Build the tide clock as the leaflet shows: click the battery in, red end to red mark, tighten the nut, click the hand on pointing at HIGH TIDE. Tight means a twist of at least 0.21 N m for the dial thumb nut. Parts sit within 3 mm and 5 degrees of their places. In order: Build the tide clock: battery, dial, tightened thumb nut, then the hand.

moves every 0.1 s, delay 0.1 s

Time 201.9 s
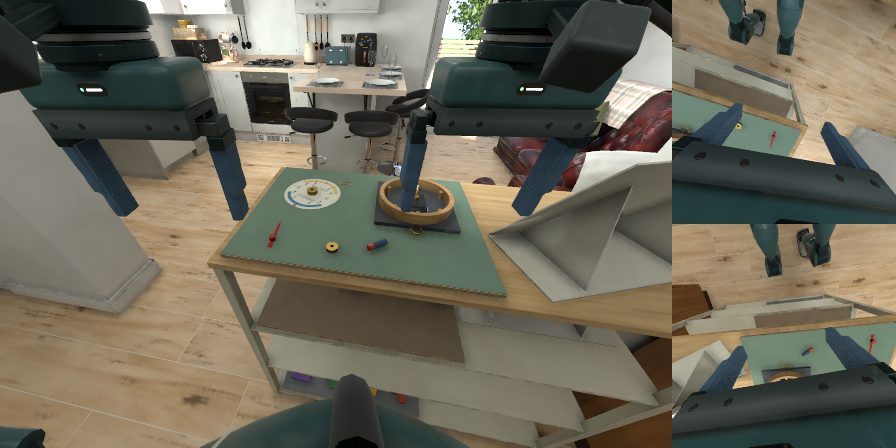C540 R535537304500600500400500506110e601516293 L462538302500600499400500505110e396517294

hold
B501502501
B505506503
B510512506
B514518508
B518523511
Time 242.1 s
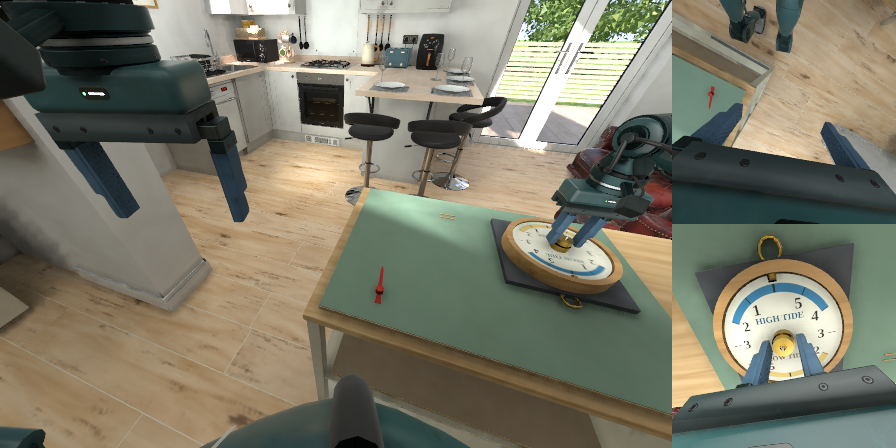C540 R619586343499600501403499525031e628538269 L462538302500600499400500505110e395517294

R500500500
hold
hold
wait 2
R499500500500514500500
R499500500500529500500e500497499
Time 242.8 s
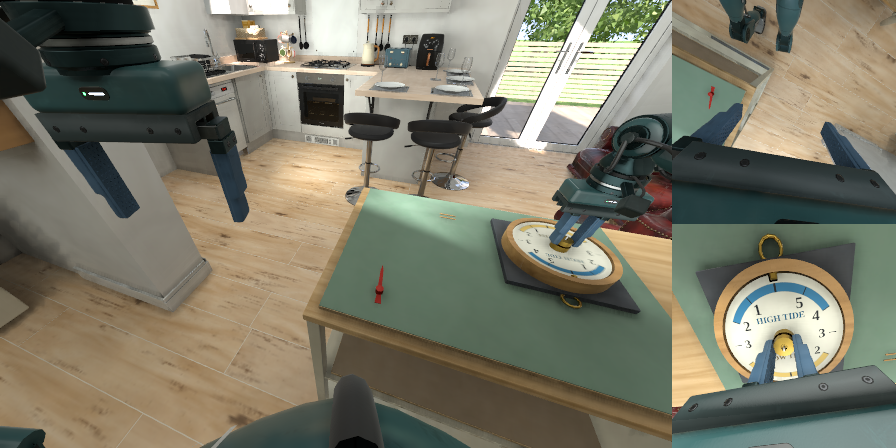C540 R619586343499600501406499533025e628538269 L462538302500600499400500505110e395517294

R499500500500540500500
R499500500500547500500
R499500500500551500500
R499500500500552500500
R499500500500552500500
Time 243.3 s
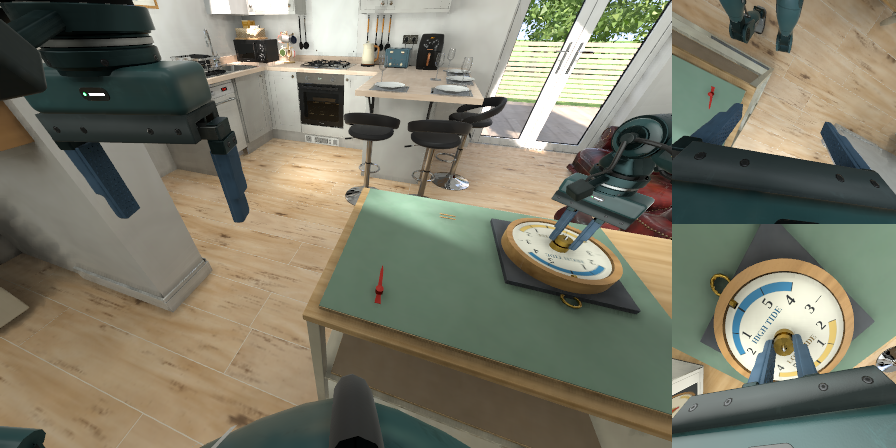C540 R619586343500600501465499594025e628538269 L462538302500600499400500505110e395517294

R499500500500552500500e500498499
R499500500500552500500
R499500500500551500500
R499500500500551500500
R499500500500552500500
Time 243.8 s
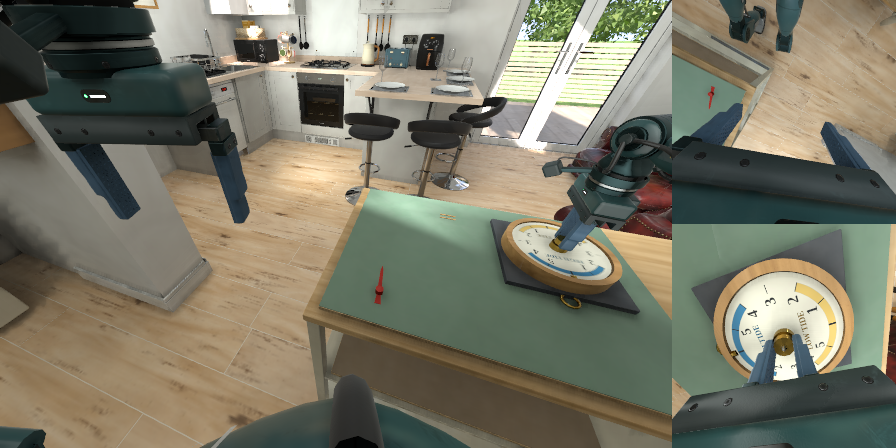C540 R619586343500600501557500582025e628538269 L462539302500600499400500505110e395517294

R499500500500552500500e499497501
R499500500500552500500
R499500500500552500500
R499500500500551500500
R499500500500551500500
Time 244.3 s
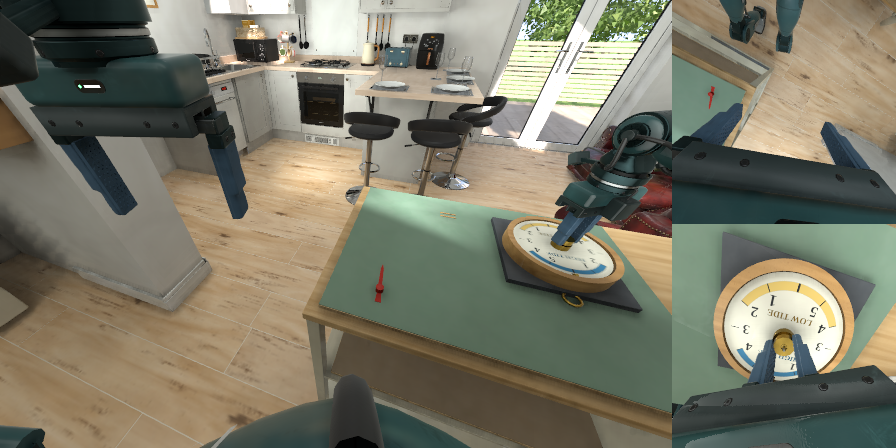C540 R619585343500600500600500498025e627536269 L462537302500600499400500505110e396516294

R499500500500552500500
R499500500501552500500
R499500500501552500500e501498498
R499500500500551500500
R499500500500551500500
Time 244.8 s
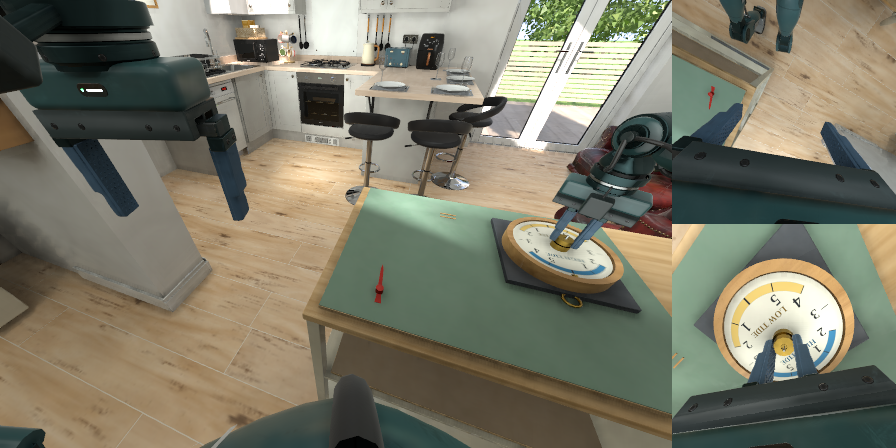C540 R619586343500600500554500416025e627537269 L462538303500600499400500505110e395517294

R499500500500552500500
R499500500500552500500
R499500500500551500500
R499500500500551500500e500497498
R499500500500552500500
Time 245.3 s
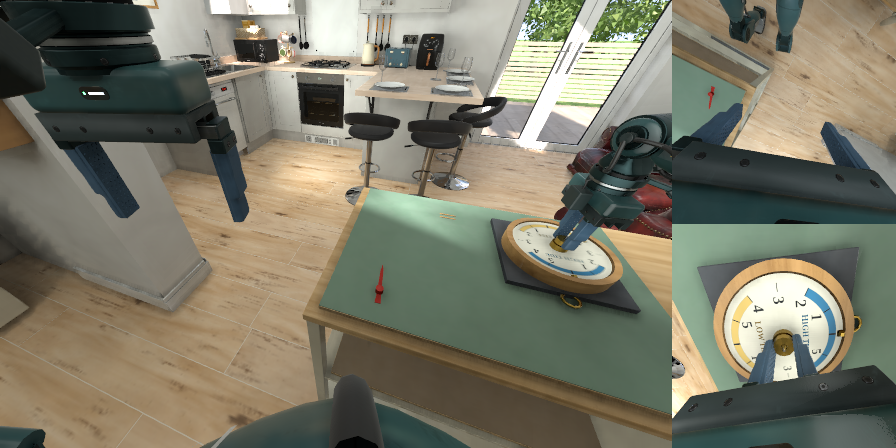C540 R619585343500600500461500408025e627536269 L462538303500600499400500505110e395517294

R499500500500550500500
R499500500500539500500
R499500500500527500500
R499500500500515500500
hold
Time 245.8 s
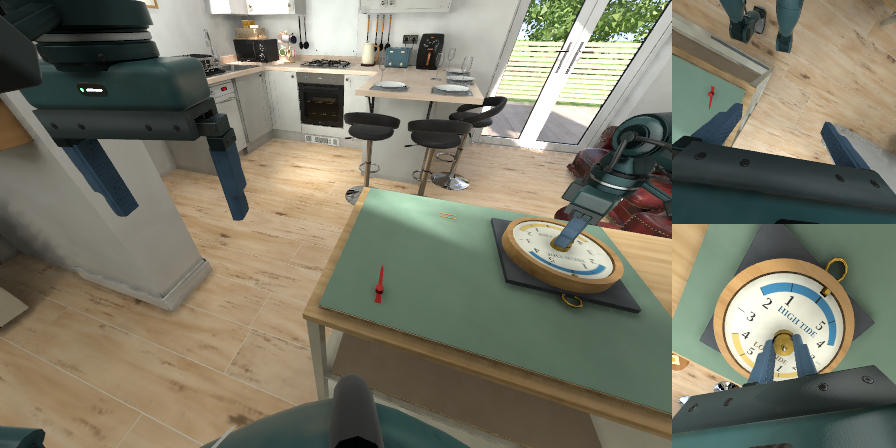C540 R619585343499600500414500449025e627536269 L462538303500600499400500505110e395517294

hold
R499500500500499500515
R499500500500499500510
hold
hold
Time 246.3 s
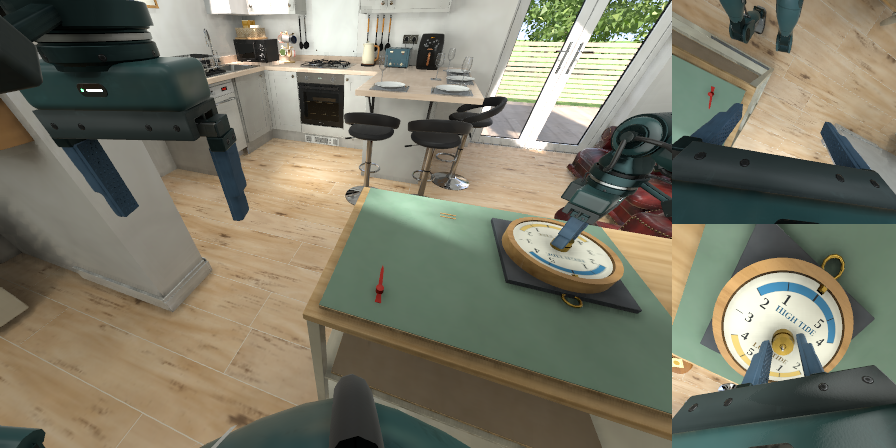C540 R619585343499600500414500449035e628536269 L462538302500600499400500505110e396517294

R501500500500498500500
R500500500500487500500
R500500500500473500500
R500500500500461500500
R500500500500453500500
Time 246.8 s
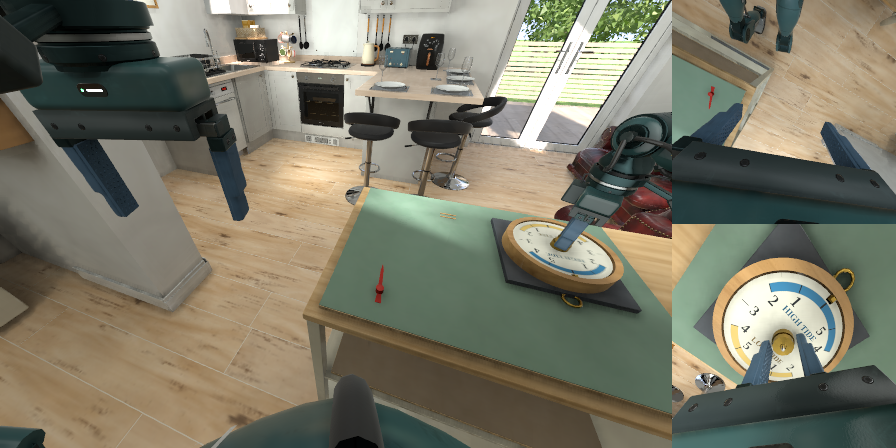C540 R619585343499600500438500422035e628537269 L462538302500600499400500505110e396517294

R500500500500449500500e500497499
R500500500500448500500
R500499500501449500500
R500500500500449500500
R500500500500448500500
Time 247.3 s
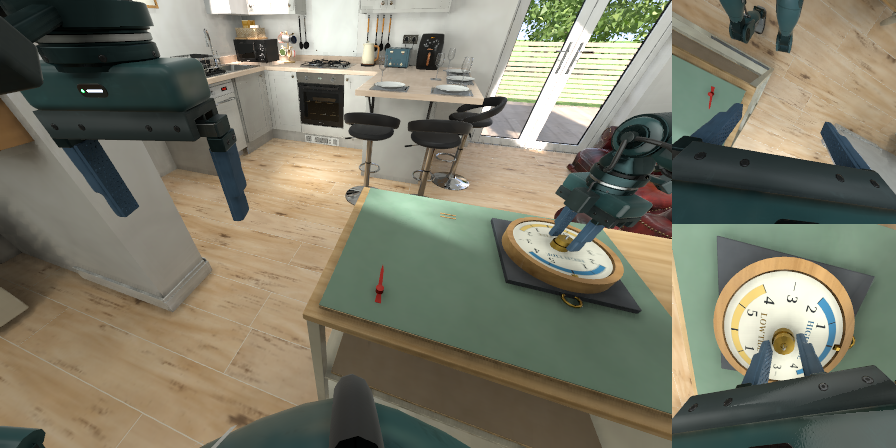C540 R619585343500600500530501405035e628536269 L462538303500600499400500505110e396517294

R500500500500448500500
R501500500500449500500
R500500500500449500500
R500500500500449500500
R500500500500449500500e500497499
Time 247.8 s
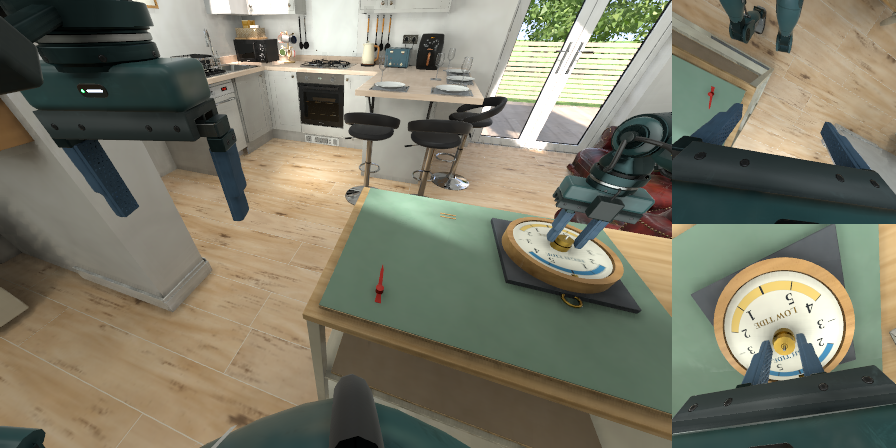C540 R619585343499600500596501471035e628537269 L462538302500600499400500505110e396517294

R500500500500448500500
R500499500500448500500
R500500500500449500500
R500500500500449500500
R500500500500449500500
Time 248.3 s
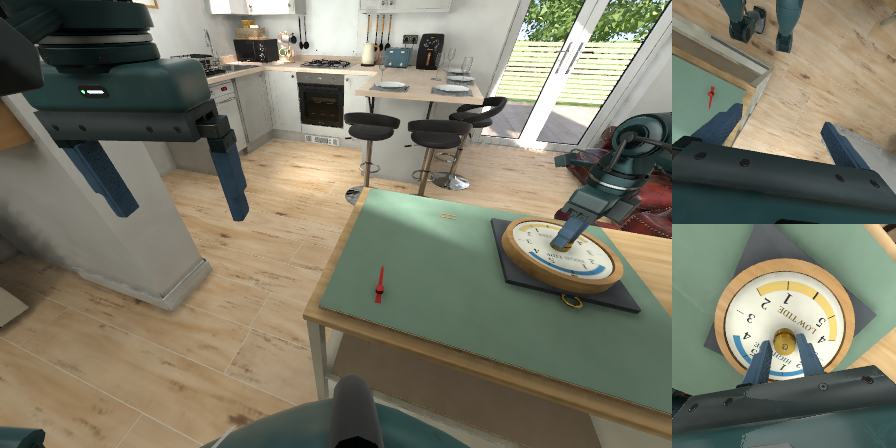C540 R619585343500600500577500563035e628537269 L462538302500600499400500505110e396517294

R500500500500449500500
R500500500500448500500
R500500500500448500500e500497499
R500500500500449500500
R500499500500449500500
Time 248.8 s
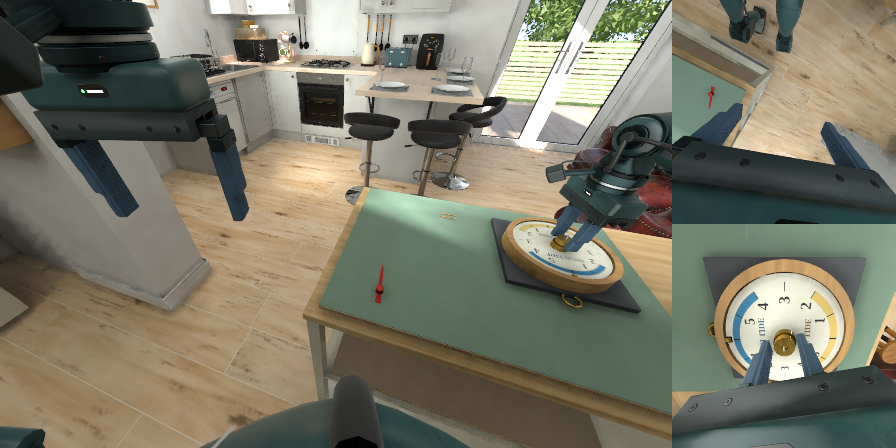C540 R619585343500600501491499600035e628536269 L462538303500600499400500505110e396517294

R500500500500449500500
R500500500500449500500
R500500500500448500500
R500500500500450500500
R500500500500461500500
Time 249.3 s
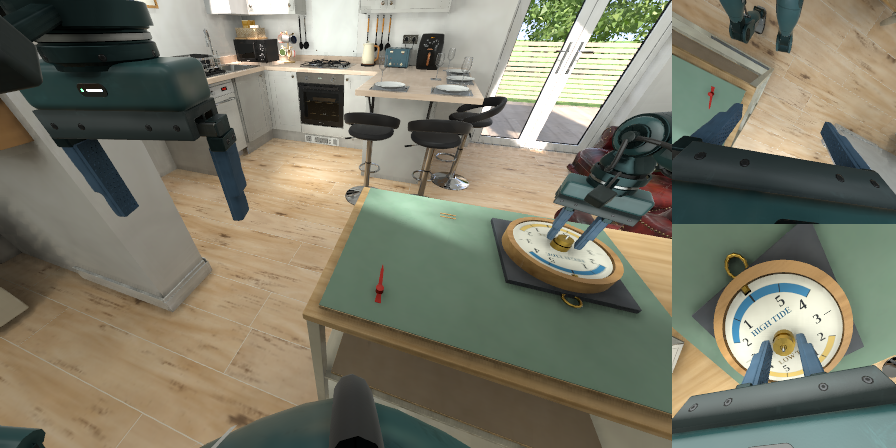C540 R619585343499600501413499549035e628537269 L462538303500600499400500505110e396517294

R500500500500473500500
R501500500499486500500
hold
hold
R499500500500500500465
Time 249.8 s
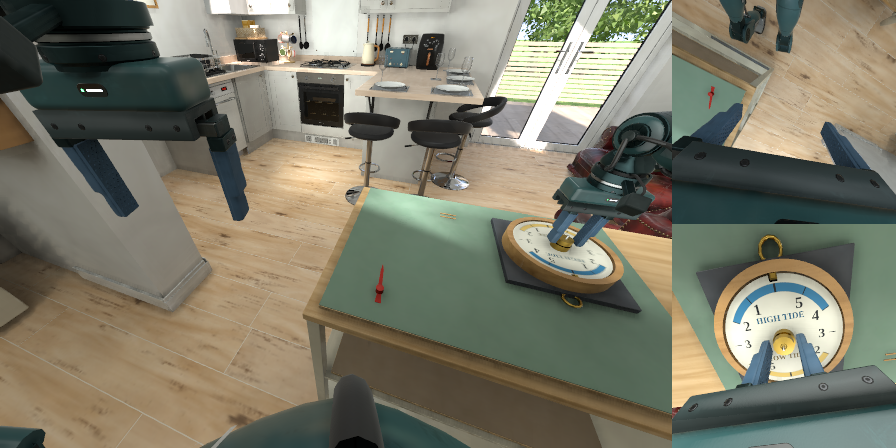C540 R619585343499600500403499525035e628537269 L462538302500600499400500505110e396517294

hold
hold
hold
hold
hold
R499500500500514500500
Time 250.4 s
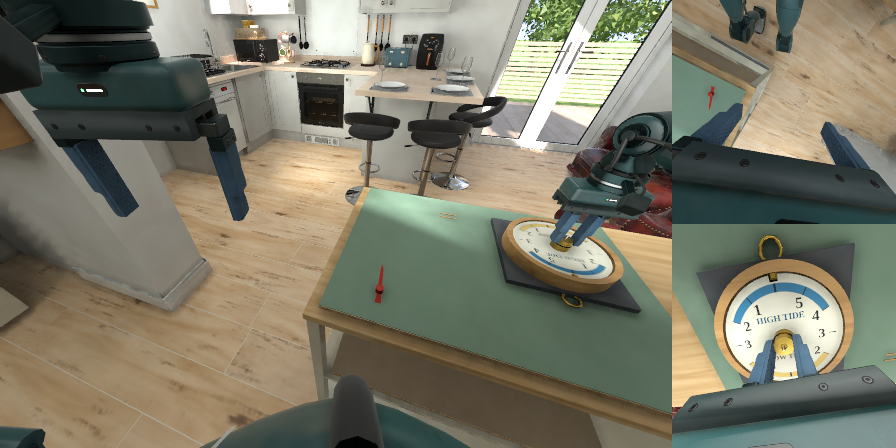C540 R619585343499600500403499525025e627537269 L462538303500600499400500505110e395517294

R499500500500529500500e500497499
R499500500500540500500
R499500500500547500500
R499500500500551500500
R499500500500552500500
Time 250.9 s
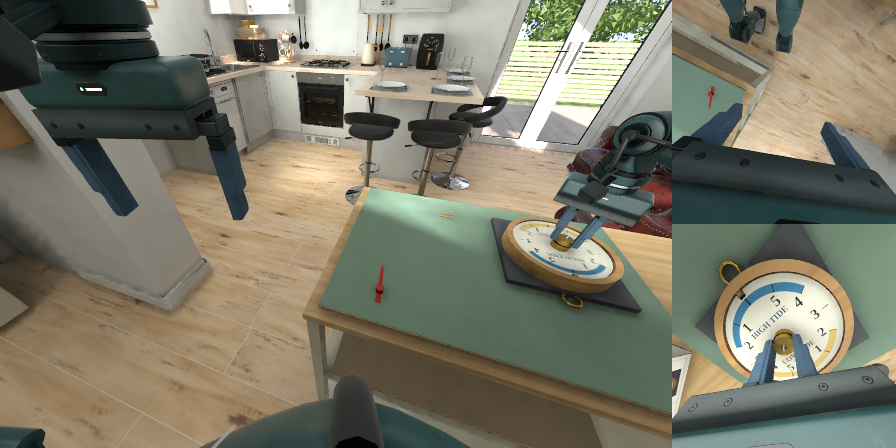C540 R619585343499600500447499585025e627537269 L462538302500600499400500505110e396517294

R499500500500552500500
R499500500500552500500e500498500
R499500500500551500500
R499500500500551500500
R499500500500552500500
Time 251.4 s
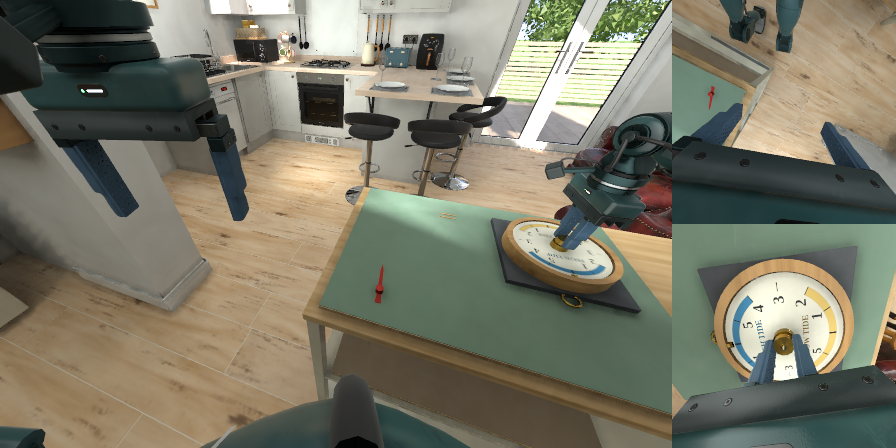C540 R619585343499600501540500591025e628537269 L462538302500600499400500505110e395517294

R499500500500552500500
R499500500500552500500
R499500500500552500500e500498499
R499500500500552500500
R499500500500551500500
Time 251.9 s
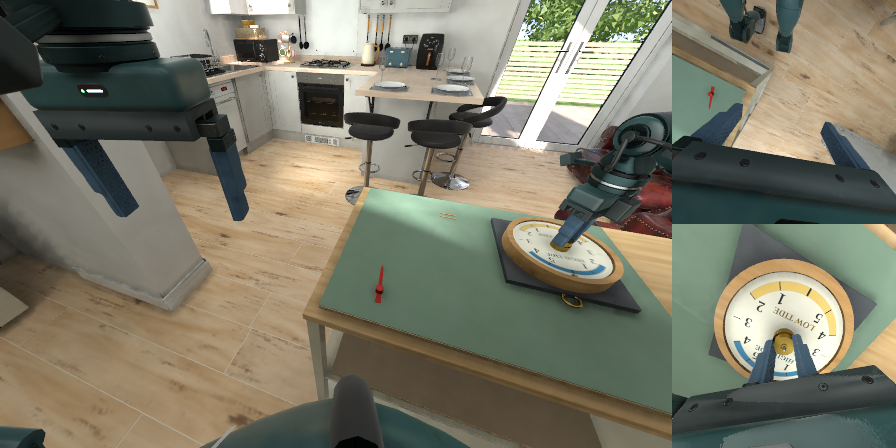C540 R619585343500600501599500517025e628537269 L462538303500600499400500505110e395517294

R499500500500551500500
R499500500500552500500
R499500500500552500500e500498499
R499500500500552500500
R499500500500552500500
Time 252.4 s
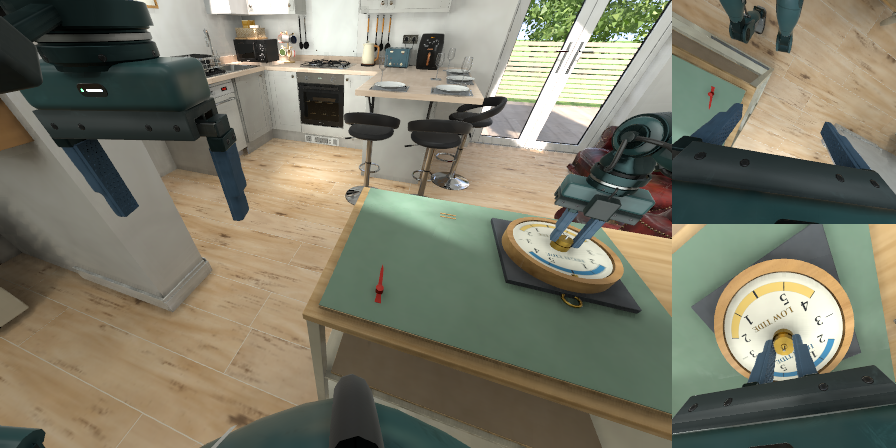C540 R619585343500600501569501428025e628536269 L462538302500600499400500505110e395517294

R499500500500552500500
R499500500500551500500
R499500500500551500500e500498499
R499500500500552500500
R499500500500552500500
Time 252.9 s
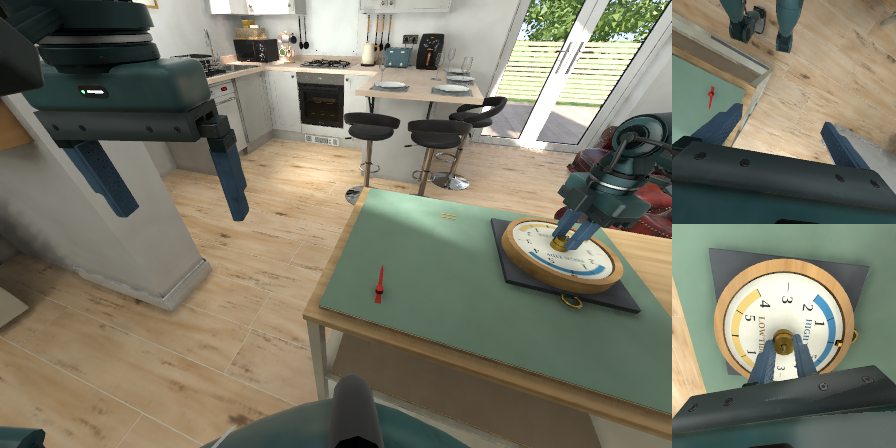C540 R619586343500600500479500402025e628536269 L462538302500600499400500505110e395517294

R499500500500552500500
R499500500500550500500
R499500500500540500500
R499500500500527500500
R499500500500514500500
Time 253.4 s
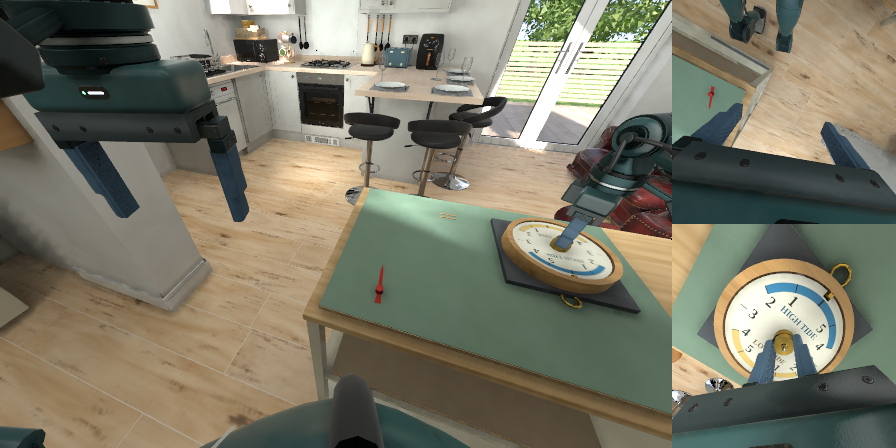C540 R619586343500600500416500446025e627537269 L462538302500600499400500505110e395517294

hold
hold
R499500500500500500514
R499500500500500500510
hold
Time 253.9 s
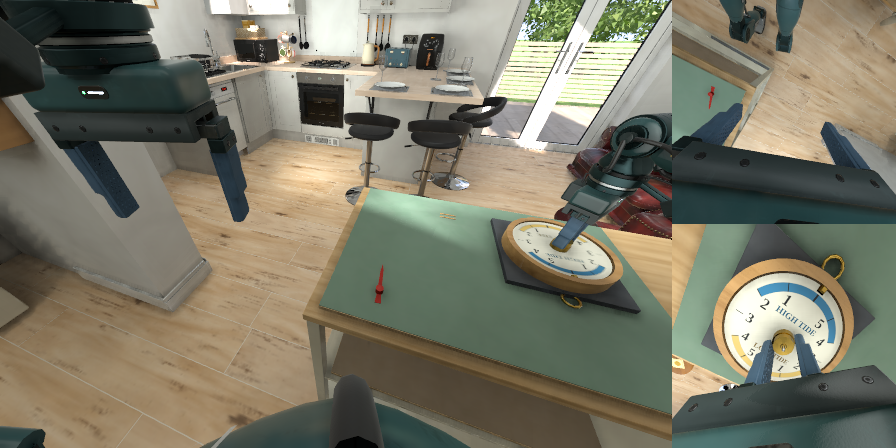C540 R619585343500600500413500450036e628537269 L462538302500600499400500505110e396517294

hold
R500500500500497500500
R500500500500486500500e500495498
R500500500500473500500
R500500500500461500500
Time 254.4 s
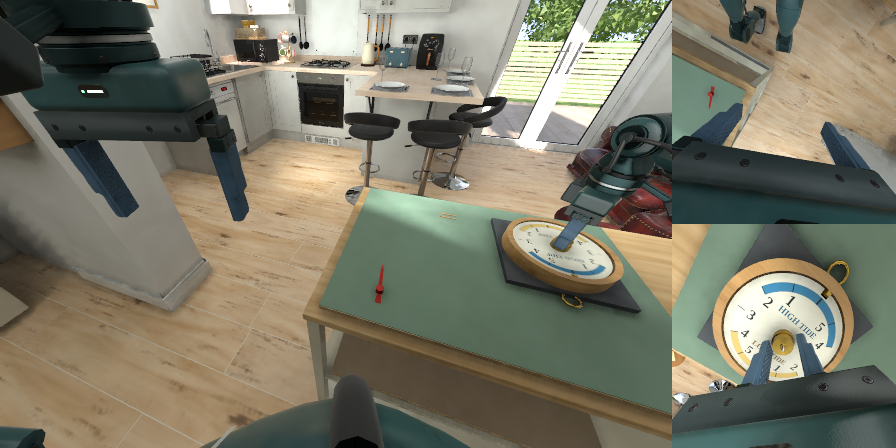C540 R619585343500600500426500433035e628535269 L462538303500600499400500505110e396517294

R501500500500453500500
R501500500500449500500
R500500500500449500500
R500500500500449500500
R500500500500448500500
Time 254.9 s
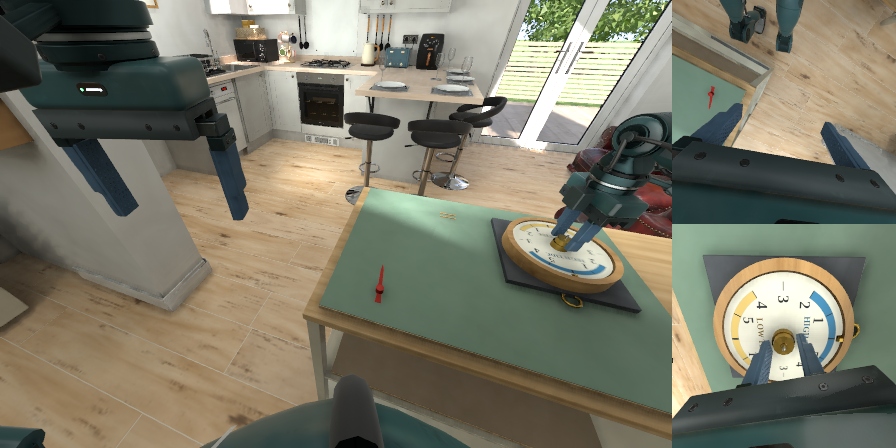C540 R619585343500600500510500401035e628536269 L462538302500600499400500505110e396517294

R500500500500448500500
R500500500500449500500
R500500500500449500500
R500500500500449500500e500496499
R500500500500449500500
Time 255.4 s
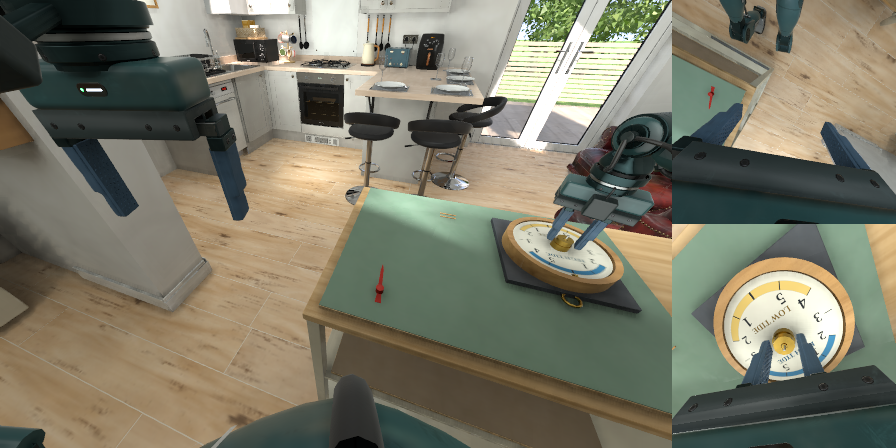C540 R619585343500600500588500453035e628536269 L462538302500600499400500505110e396517294

R500500500500449500500
R500500500500449500500
R500500500500449500500
R500500500500449500500
R500500500500448500500
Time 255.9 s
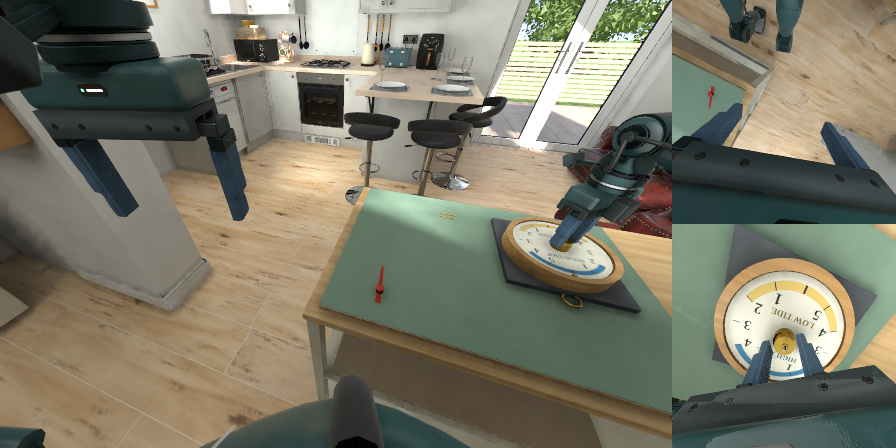C540 R619585343500600501589500546035e628537269 L462538302500600499400500505110e396517294

R500500500500448500500
R500500500500451500500
R500500500500461500500
R500500500500473500500
R500500500500486500500
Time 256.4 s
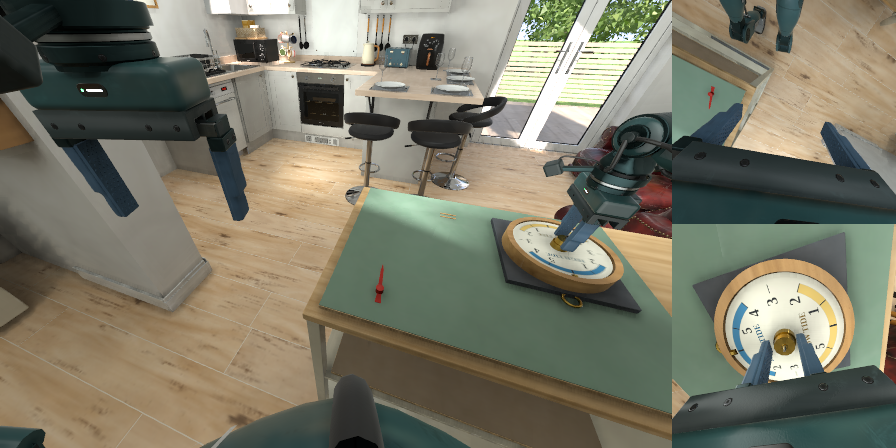C540 R619585343500600501529499596035e628537269 L462538303500600499400500505110e396517294

hold
hold
R500500500500500500465
hold
hold
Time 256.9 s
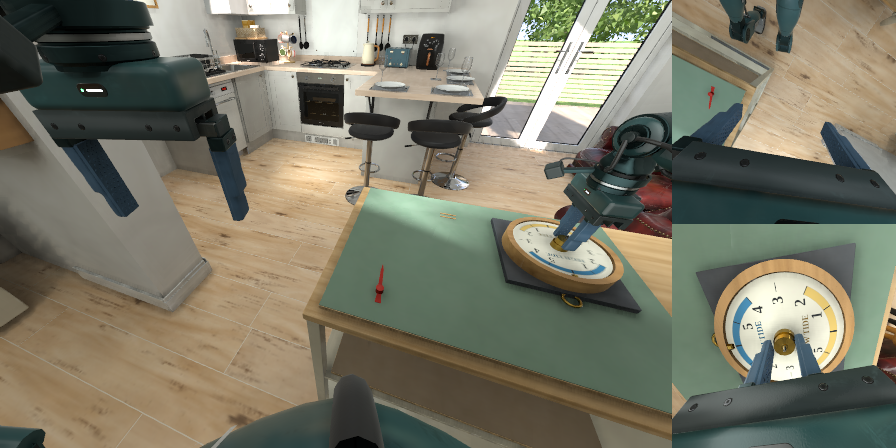C540 R619585343500600501525499597026e628537269 L462538302500600499400500505110e396517294

hold
hold
hold
R500500500499514500500e499496501
R500500500499529500500
R500500500500541500500
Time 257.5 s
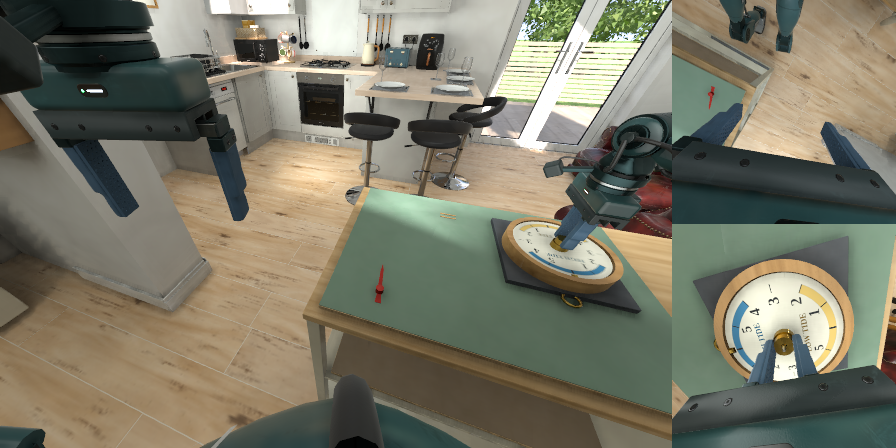C540 R619585343500600501545499589025e628537269 L462538302500600499400500505110e396517294

R500500499500549500500
R500500499500552500500
R500500499500553500500
R499500499500553500500
R499500499500553501500e500498500
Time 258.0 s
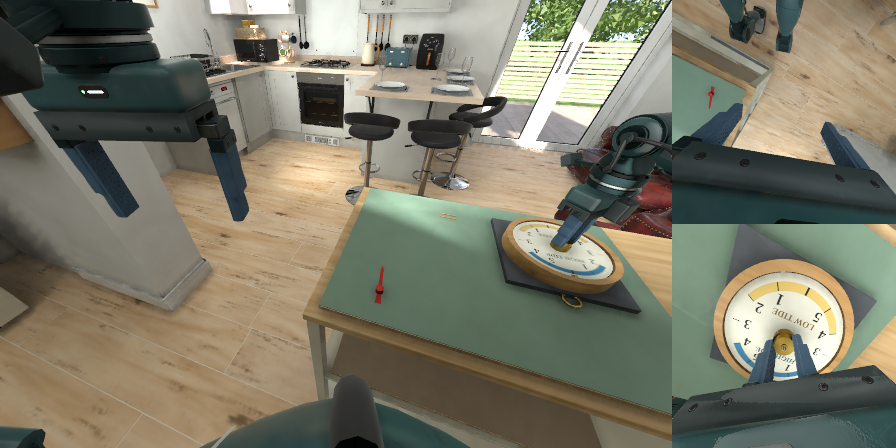C540 R619585343500600501599500513025e628537269 L462538302500600499400500505110e395517294

R499500499500553501500
R499500499500551500500
R499500499500541500500
R499500499500529500500
R499500499500520500500
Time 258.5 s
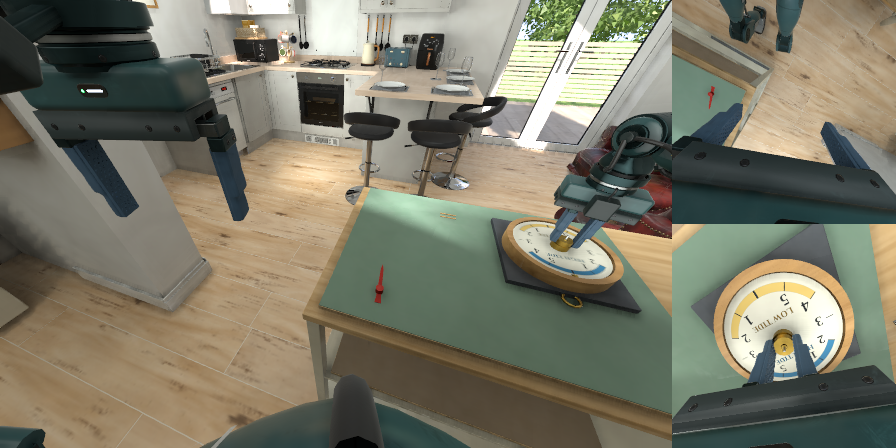C540 R619585343500600500577500436025e627537269 L462538302500600499400500505110e395517294

R499500499500515500500
R499500499500514500500
R499500499500513500500
R499500499500513500500
R499500499500513500500
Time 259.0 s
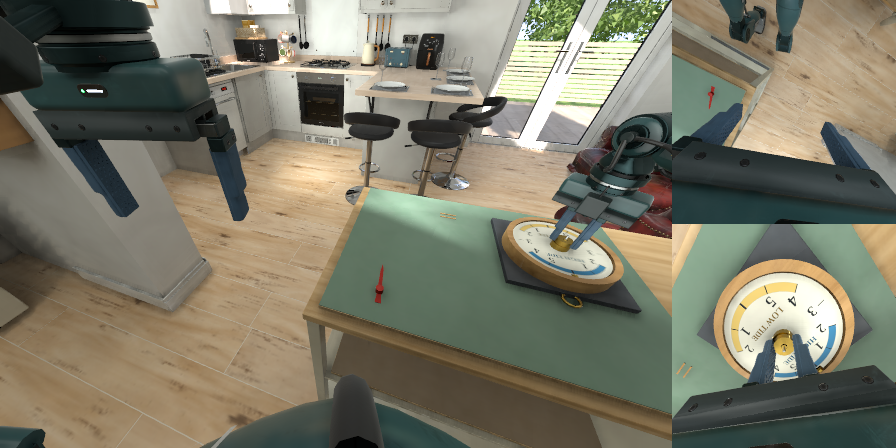C540 R619585343500600500557500418025e628537269 L462538302500600499400500505110e395517294

R499500499500513500500
R499500499500514500500e500495499
R499500500500514500500
R499500500500513500500
R499500500500510500500
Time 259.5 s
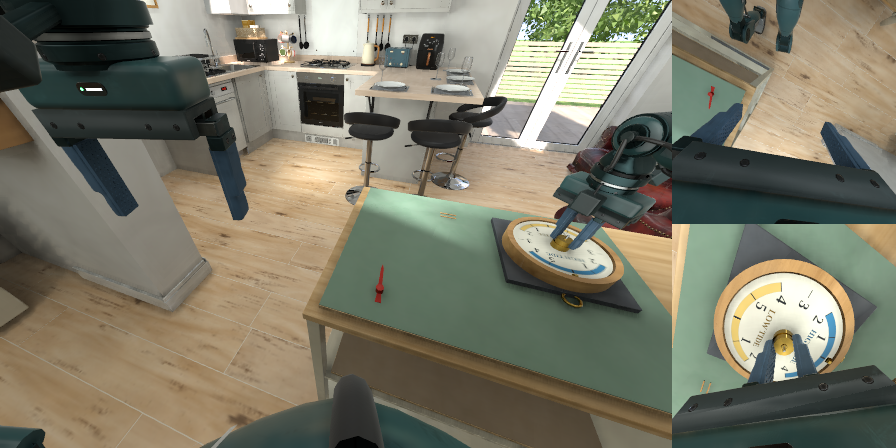C540 R619585343500600500534500406025e627536269 L462538302500600499400500505110e396517294

R499500500500507500500
R500500500500497500500
hold
hold
hold
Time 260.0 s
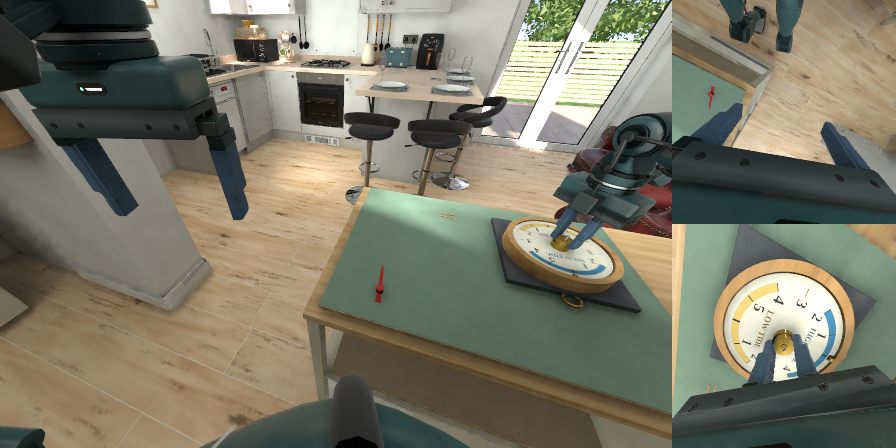C540 R619585343500600500533500406025e628536269 L462538303500600499400500505110e396517294

hold
R500500500500503500500
R500500500500507500500
R500500500500507500500
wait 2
R500500500500501500515
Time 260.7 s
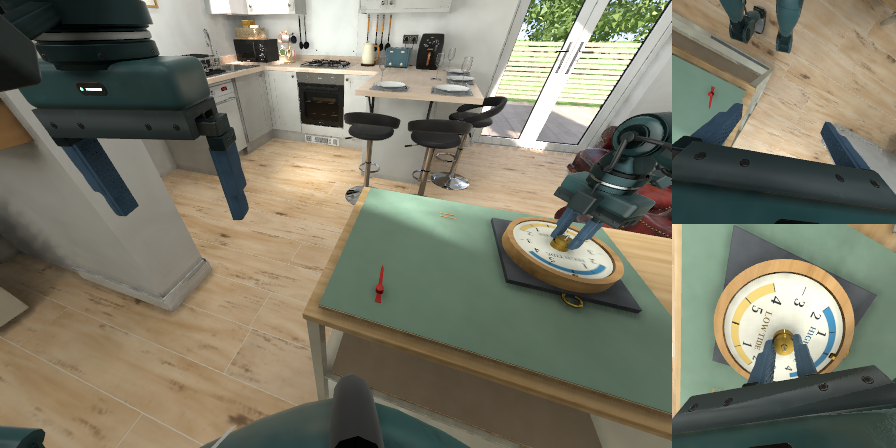C540 R619585343500600500527500404025e628536269 L462538302500600499400500505110e396517294

R500500500500501500511
hold
hold
hold
hold
R500489500
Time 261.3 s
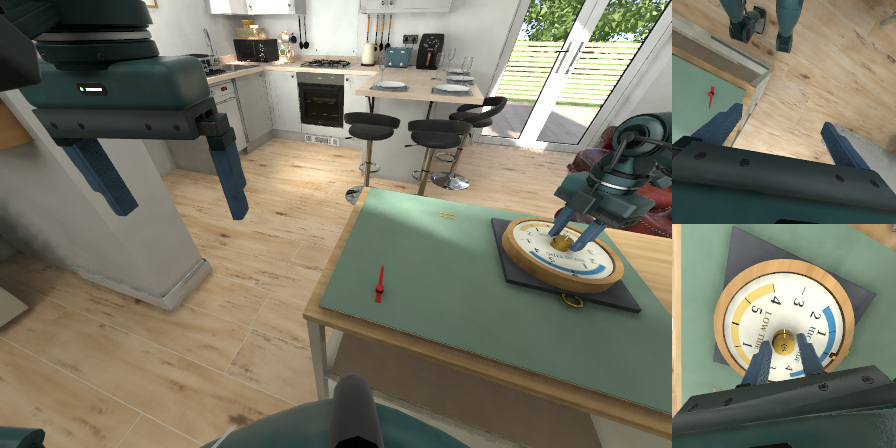C540 R619585343500600500526500404036e628536269 L462538303500600499400500505110e396517294

R499478500500500500497
R494475499
R488479498500499500500
R480487496
R472494494500498500500
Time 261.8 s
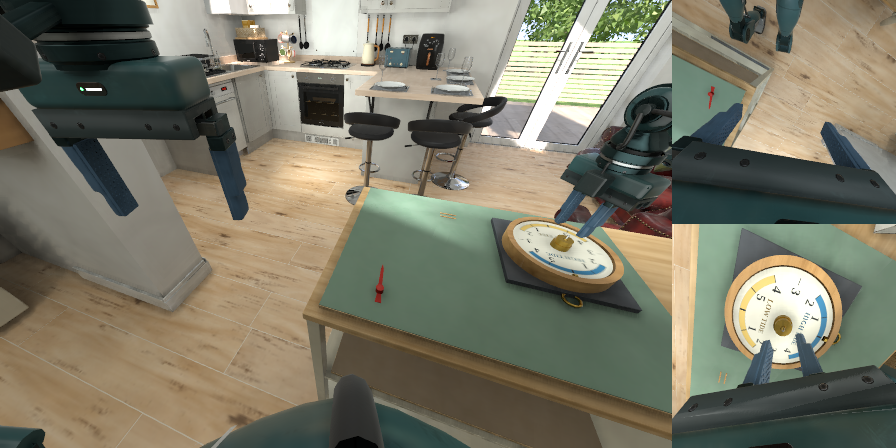C540 R614575342500600501527501404033e627533269 L462538303500600499400500505110e396517294

R463498491
R455500490500498500500
R451501489500497501500
R451500489500497501500e495496508
R451500489e492493512
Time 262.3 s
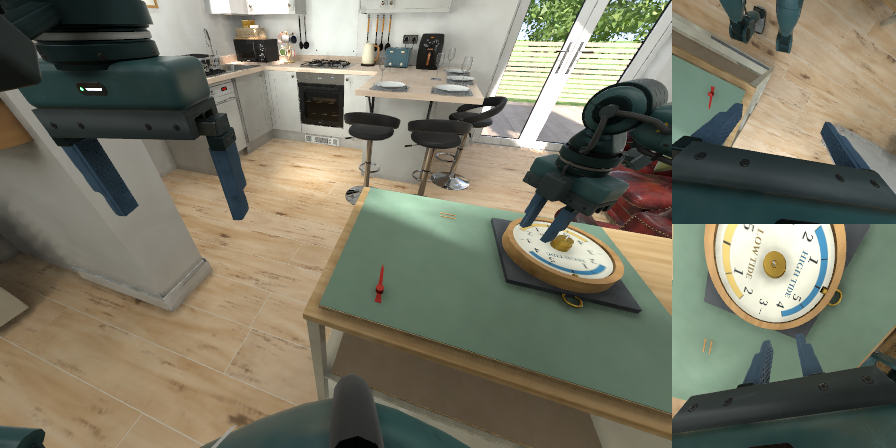C540 R590574337500600501532501405033e626532271 L462538302500600499400500505110e396517294

R450500488499498500500
R450500488499497501500
R450499489500497501500
R450500489500497501500
R450501489500497501500
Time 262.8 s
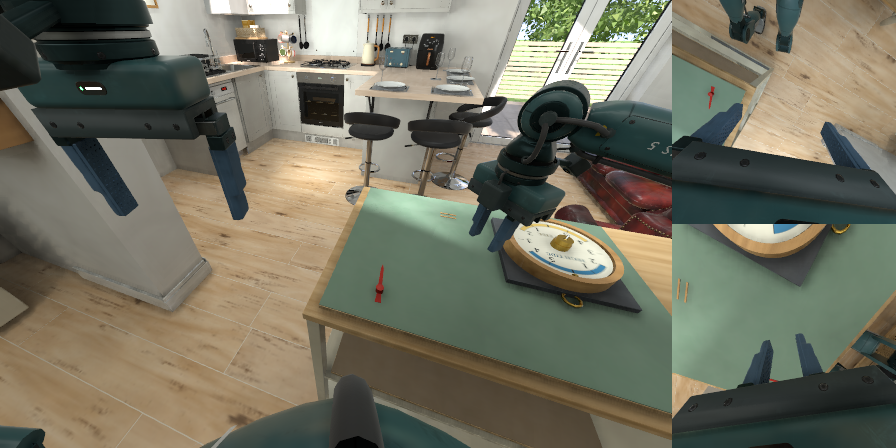C540 R562574330500600501536501407033e619530281 L462538303500600499400500505110e396516294

R450500489500497500500
R451500489500497500500
R452500489e473493523
R453501489500498501500e472491521
R458502490500497501500e473495519
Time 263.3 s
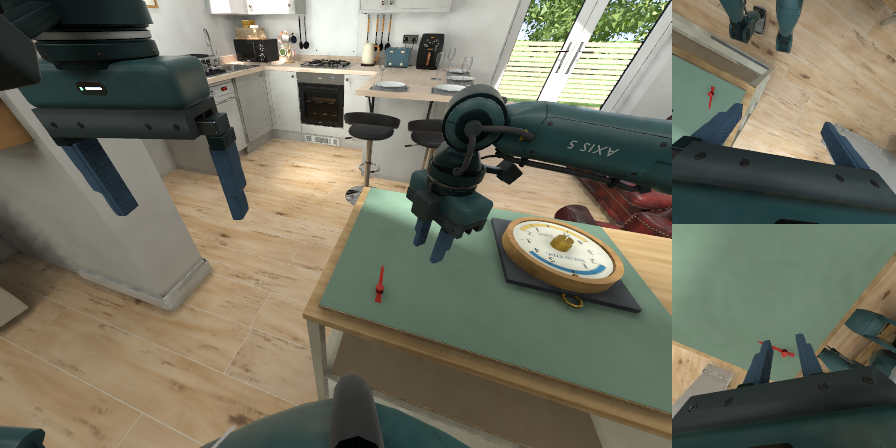C540 R536574324500600501540501409033e604526294 L462538303500600499400500505110e396516294

R465505492
R474512495500499500500
R482519496500498500500
R490523497
R496523499500499501500
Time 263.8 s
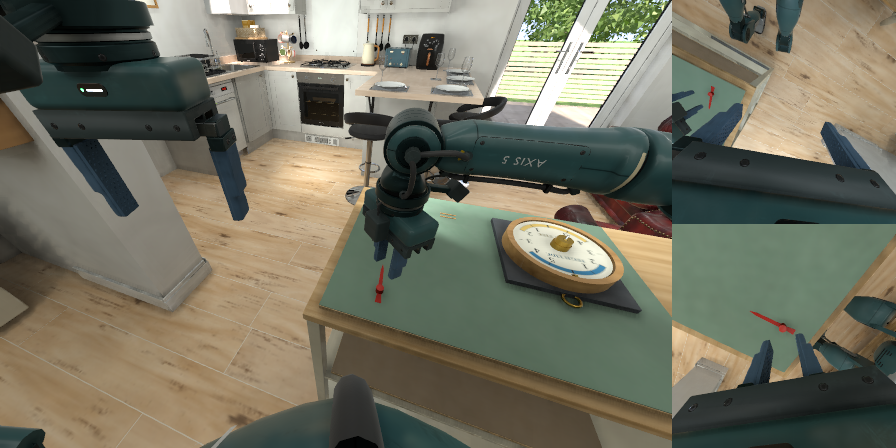C540 R523582321500600501544501410033e595529301 L462538302500600499400500505110e396517294

R499519500
R500514500
hold
R501502500
hold
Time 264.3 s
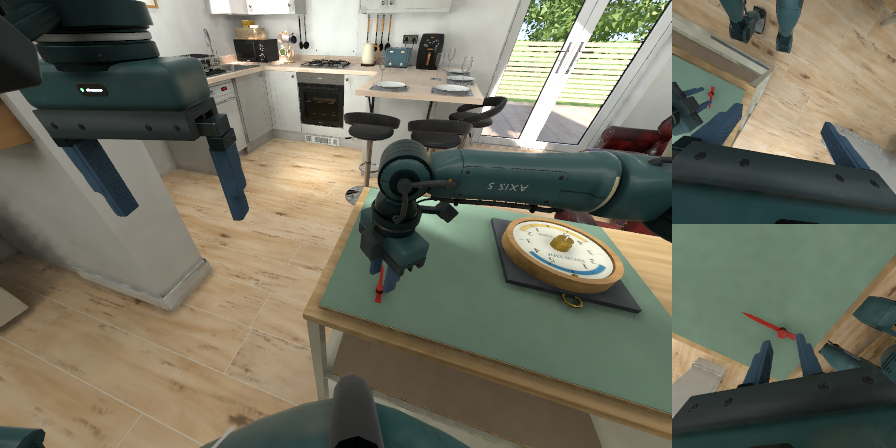C540 R522588321499600501544501410033e595532301 L462538302500600499400500505110e396517294

hold
hold
R500509501
R500519502
R501520502499501500500
R501515501
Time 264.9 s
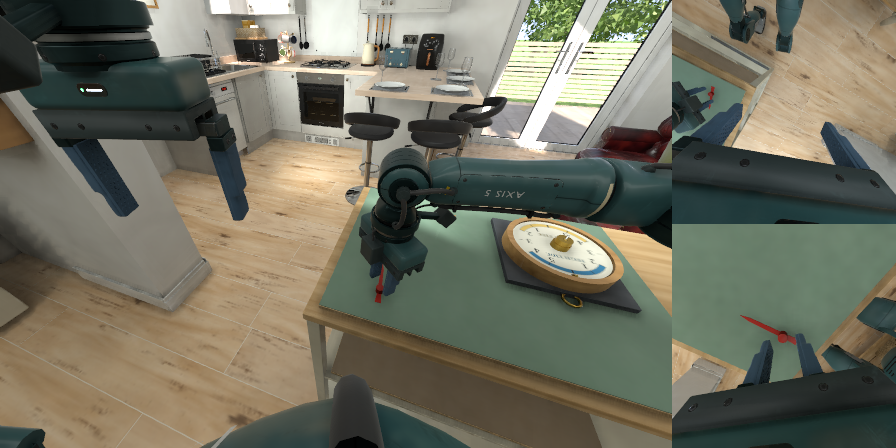C540 R522594322499600500544501410033e595536301 L462538302500600499400500505110e396517294

R500508501500500500500
hold
R500500500
R500500500500500500467
hold
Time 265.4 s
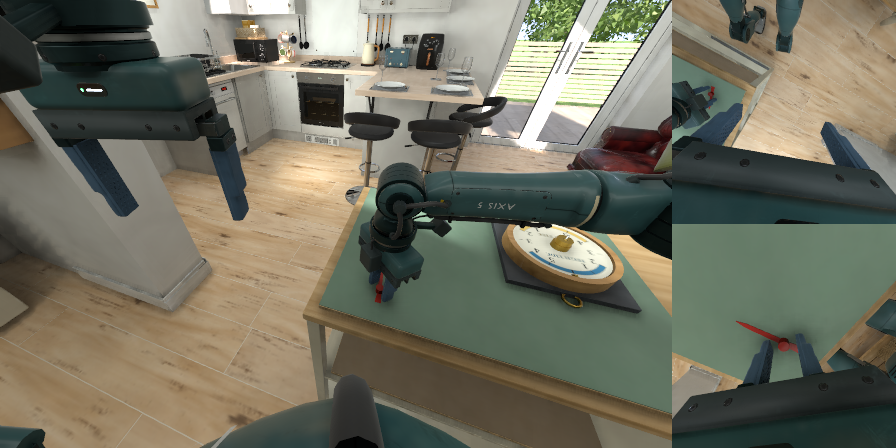C540 R523597322499600500543500410031e595537301 L462538303500600499400500505110e396517294

hold
hold
hold
hold
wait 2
R500487500
